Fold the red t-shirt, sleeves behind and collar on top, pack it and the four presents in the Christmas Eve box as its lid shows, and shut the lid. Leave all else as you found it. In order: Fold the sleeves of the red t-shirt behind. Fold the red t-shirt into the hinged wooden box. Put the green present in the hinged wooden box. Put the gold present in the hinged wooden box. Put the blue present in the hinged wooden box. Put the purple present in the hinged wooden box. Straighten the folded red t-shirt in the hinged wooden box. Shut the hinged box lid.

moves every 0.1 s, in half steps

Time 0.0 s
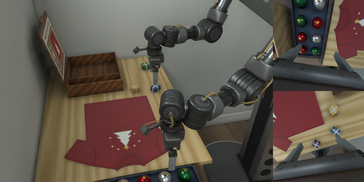C536 R516676524500600500493500600110e585630558 L522676402500600500493500600110e588628434

hold
R493488513498498504500
R481472534499498510500
R473460549497496514500
R471458553498496516500
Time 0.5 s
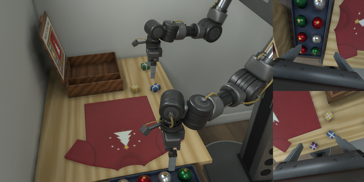C536 R511669531492600498490501600110e585631562 L522677402500600500493500600110e588628434

R471458553498496516500
R471458553500496516500
R469456553500496516500
R471456551498496516500
R471458551498496516500
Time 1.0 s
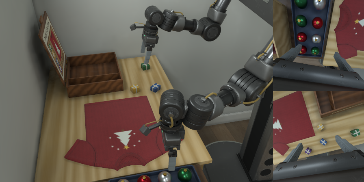C536 R504658545477597496486501599110e586632568 L522676402500600500493500600110e588628434

R471458551498496516500
R471456551498496516500
R471456551498496516500e498498496
R471458551500498518500e494498497
R471458551500498516500e492496497
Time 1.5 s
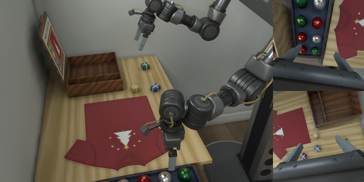C536 R496646559463593493483500599110e585632568 L522677402500600500493500600110e588628434

R471456553498496516500
R471456551498496516500
R478468538499498512500
R490484517
R498496504500500502500
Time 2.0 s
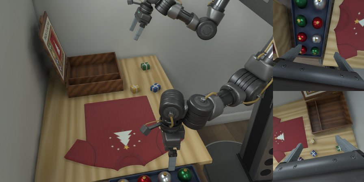C536 R491638569454588491481500598110e582630565 L522676402500600500493500600110e588628434

hold
hold
R480496498499500506500
R450490499498500518500
R428486499495500527500
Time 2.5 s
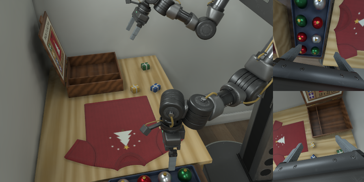C536 R484637568447584490480500598110e581629564 L522676402500600500493500600110e588628434

R424484500495500529500
R423482498495500529500
R424482500495500529500
R424482500495500529500
R426482499495500529500
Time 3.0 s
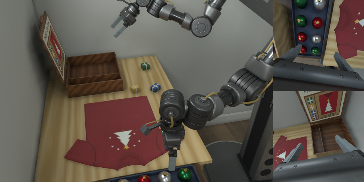C536 R463633568428567485480500598110e574625558 L522676402500600500493500600110e588628434

R446486499496502522500
R476492500
R494496501498500504500
hold
R502500500
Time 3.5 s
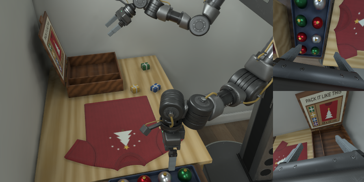C536 R458631568422561484480500598110e571622556 L522676402500600500493500600110e588628434

R502500502500500500496
R522514498501500494500
R554534493503500486491
R577546490504500480500
R583546490504500480496
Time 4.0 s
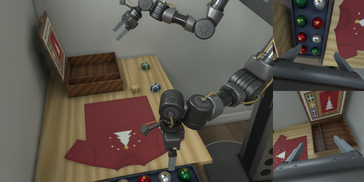C536 R470638567430570486480500598097e578626557 L522676402500600500493500600110e588628434

R583548490504500480500
R581548488504500478495
R581550488506500477500
R583550490506500477496
R583548490504498478500
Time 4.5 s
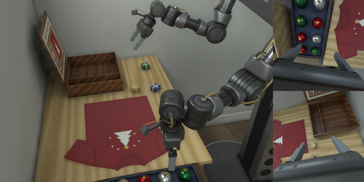C536 R490650564443581489481499598088e593634564 L522677402500600500493500600110e588628434

R583546490504498480496
R583546488504500480500
R583548490504500478495
R583548490504500478500
R581546490504500478496
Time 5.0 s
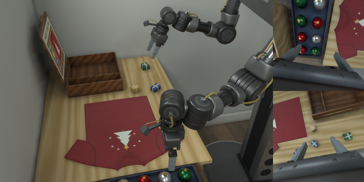C536 R512663561460591492480500598079e608638571 L522676402500600500493500600110e588628434

R583546490504500478500
R583546488504498480495
R583546488504498480500
R583546488504500478496
R583546490504500478500
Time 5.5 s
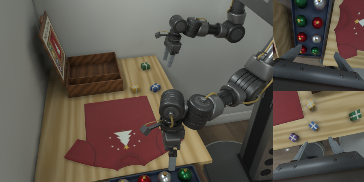C536 R537676557480598496480500598066e620639577 L522676402500600500493500600110e588628434

R583544490504500478500
R563534492502500484500
R530516497
hold
hold
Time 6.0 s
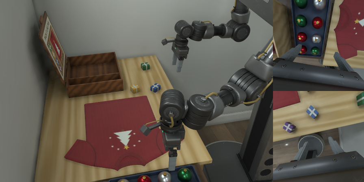C536 R547682556489599498480500598066e627639579 L522676402500600500493500600110e588628434

hold
hold
B502500502
B511500511
B526501525
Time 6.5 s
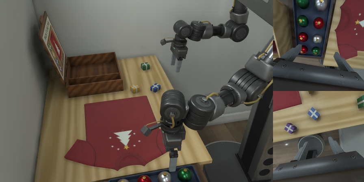C536 R546682555489599498479500598066e624639578 L523676401500600500492500600110e588628433

R494502497 L496504496 B539501537
B543501540
B538501535
B523501522
L510492503
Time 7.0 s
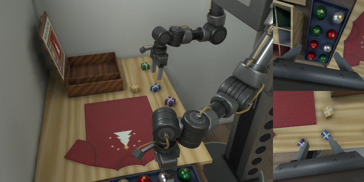C536 R520683539491600497467500594066e598639573 L516678383501600500479500598110e579628424

R515494507500500502500 L513490507
hold
hold
hold
hold
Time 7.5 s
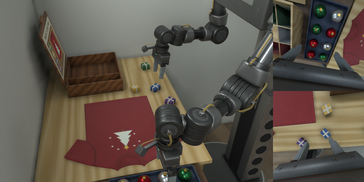C536 R522682540490599497467500594066e598639573 L518676385500600500479500598110e579628424

hold
hold
hold
hold
R487506493502488500500 L493508513500514500496
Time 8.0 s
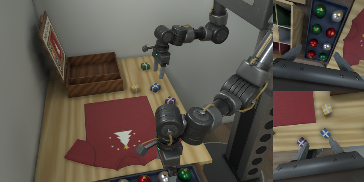C536 R522682540490599497466500594066e598639573 L518676385500600500480500598110e579628424

R479510490502476498500 L493514527500526500492
R477510488502470498500 L494514537500532500500
R479510490502470498500 L494514537500534500497
R477510490502470500500 L494514537500534500500
R475510488502470500500 L493516535500532500496
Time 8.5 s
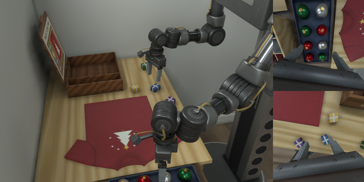C536 R516685537492600496442499582066e592639568 L516680394500600500510500599095e580629427

R475510488502470500500 L493516535500532500500
R477510490502470498500 L493516535502532500496
R477510490502470498500 L493514535502532500500
R477510490502470500497 L493514535500532500496
R477510490502472500500 L493514535500532500500
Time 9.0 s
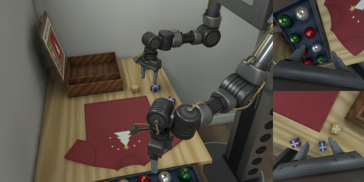C536 R510687535494600496424498565064e585639564 L514684402500600500536500593087e580630429

R477512490502470498500 L493514535500532500496
R477510488502470498500 L493514535500532500500
R477510488502470500500 L493516535500534500497
R477510490502472500500 L491514535502532500500
R475512492502470500500 L493514535502532500496
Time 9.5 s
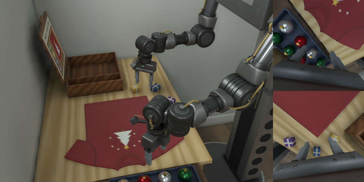C536 R503691532497600497408498539063e578638561 L512688413500600500565500576076e580630429

R475510490502470500500 L493514535500532500500
R477510490502472498500 L493514533500532500496
R477510490502470498500 L491514535500532500500
R477510490500470500500 L493516535500532500496
R477510490500470500500 L493516535500532500500
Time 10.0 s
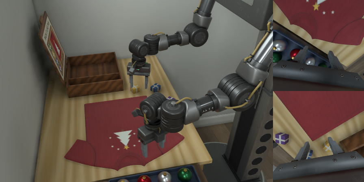C536 R497694529498600498401499512063e569636560 L510693422501600500585500553068e579629427

R477510490502472498497 L493514535502532500496
R475510490502472498500 L493514535502532500500
R477512490502470500500 L493514533500532500497
R477510490502470500500 L493514535500532500500
R479508490502472500500 L493512533500530502500
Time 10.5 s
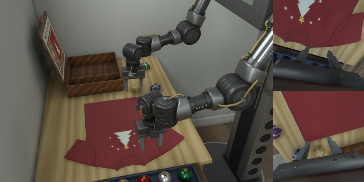C536 R491696527500600500401500487060e559632559 L509696430501600500596499529061e576627426

R487506493 L496508520502520502500
R496502498500494500500
hold
R500498500
R500502500 L500504502
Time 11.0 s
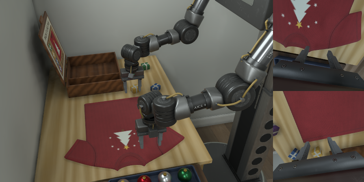C536 R489697526500600500402500479060e556631559 L508697433500600500598500520061e576627425

R500522500 L500522502
R500542500 L500540500
R500552500 L500550498
R500550500 L500550498
R500536500 L500536500
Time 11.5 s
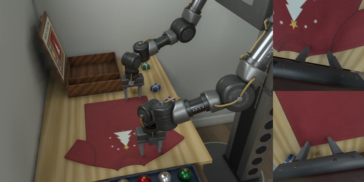C536 R489708526500600500402500480060e553630561 L508708433500600500598500520061e575625422

R500518500 L500520500
R500512500 L500512500
R500512502 L502512500
R500512502 L500512500
R500512500 L500512500
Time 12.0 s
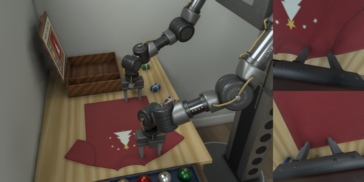C536 R489711526500600500402500480060e551629561 L508711433500600500598500520061e573625422

hold
hold
L502510500500500498500
hold
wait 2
R502508500500500500494 L502508500500500498493
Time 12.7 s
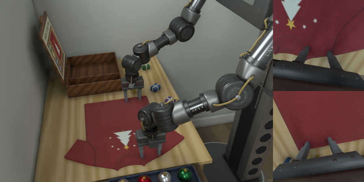C536 R489711526500600500402500480060e551629561 L508711433500600500598500520061e573624422

R502506500500500500490 L502506500500500498490
hold
hold
L502506500500500498497
hold
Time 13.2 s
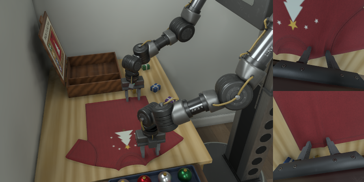C536 R489711526500600500402500480050e551629561 L508711433500600500598500520048e573624422

hold
R500506500500500498494 L502506500500500500496
hold
hold
hold
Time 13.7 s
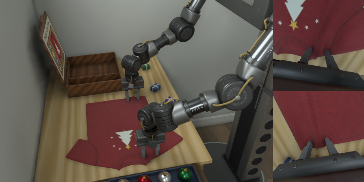C536 R489711526500600500402500480045e551629561 L508711433499600500598501520045e573625422

R502506500500500500495 L504506500500500498495
hold
hold
R502506500500500500494 L502506500500500498494
hold
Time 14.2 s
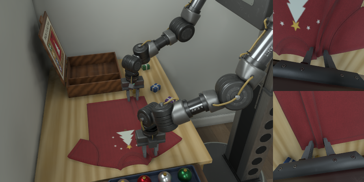C536 R489711526500600500402500480034e551629561 L508711433500600500598500520034e573624422

hold
R500506500500500498495 L502506500500498500495
hold
L504506500500500498500
hold
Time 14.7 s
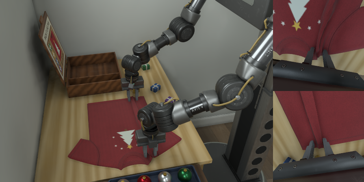C536 R489711526500600500402500480030e551629561 L508711433500600500598500520030e573625422

R502506500500500500495 L502506500500500498495
hold
hold
hold
R502506500500500498494 L502506500500500500494
hold
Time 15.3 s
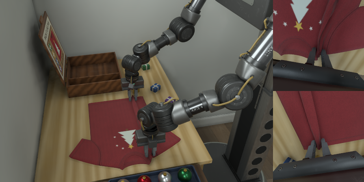C536 R489711526500600500402500480019e551629561 L508711433500600500598501520019e573625422

hold
hold
R502508502502500500495 L504506500500500498495
hold
hold
hold
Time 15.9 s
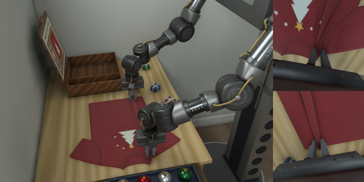C536 R489711526500600500402500480015e551629561 L508711433499600500598501520015e573625422

R502506502500500498495 L502506500500500498495
hold
hold
hold
R500508500500500500497 L502506500500500500497
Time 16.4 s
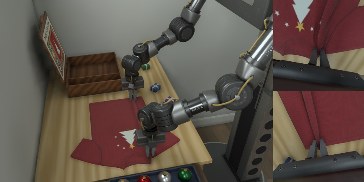C536 R489711526500600500402500480007e551629561 L508711433500600500598500520006e573624422

hold
hold
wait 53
R500500500 L502500500
R500492500 L500492498
R498484500500500500495 L498482498
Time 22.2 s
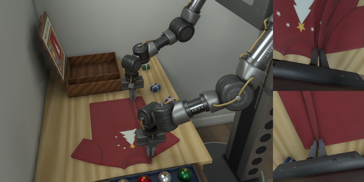C536 R489711526500600500402500480006e551629561 L508711433500600500598500520006e574625422

R498474500500500502500 L498474500500500502500
R496466500499500506500 L498468500498500504500
R496462498499500508500 L496462498499500506500
R492456499499500510500 L492456499499500508500
R492454499497500510500 L490454497499500510500
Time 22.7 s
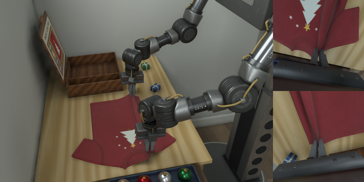C536 R487701525495600499402494480004e556631562 L507701433495600499598505520006e577627422

R490452499497500510500 L490452497497500512500
R492452497497500510500 L492452499497500510500
R492452497499500510500 L492452499497500510500
R492452499499500510500 L492452499497500510500
R490452499497500512500 L492452499497500510500
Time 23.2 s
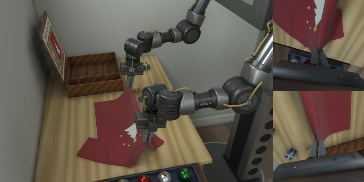C536 R485688525485599497403485480004e560633562 L504688432485599497597516520006e581629424

R492456499497500510500 L492454499499500510500
R496472500499500506500 L496472498499500506500
hold
hold
hold
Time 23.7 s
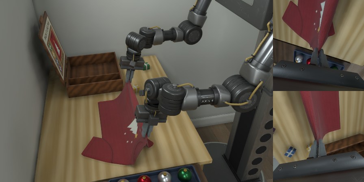C536 R484682525480598496404480480004e562634562 L503682432480598496596520520006e582630427

hold
hold
hold
hold
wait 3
L500498500e505504506
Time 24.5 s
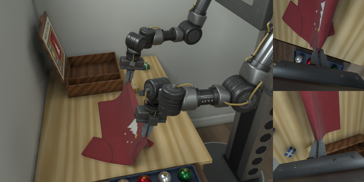C536 R484682525480598496404480480004e562634562 L503682432480598496596520520006e582630427

Le514508519
Le521512526
Le522514524
Le522512520
Le522510516
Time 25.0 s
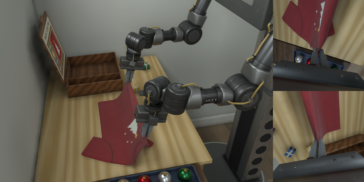C536 R484682525480598496404480480004e562634562 L503682432480598496596520520006e586633433

L500500500e519508514
Le517508510
R500498500
R500482500499500506500 L502482500499500506500e519506508
R500460500497500512500 L502460500497500512500e525508510
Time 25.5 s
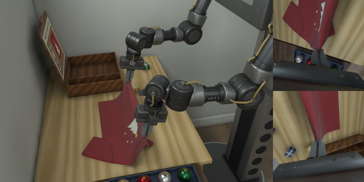C536 R484681525479598495404478481004e562634562 L503681432479598496596522520006e590634436

R504444500498500516500 L502444502496500517500e525508510
R504440502498500516500 L504440502496500517500e521508506
R502440502498500516500 L502440500496500517500e519506508
R500442500498500516500 L500442500498498516500e517504506
R500442500496500517500 L500442500498498516500
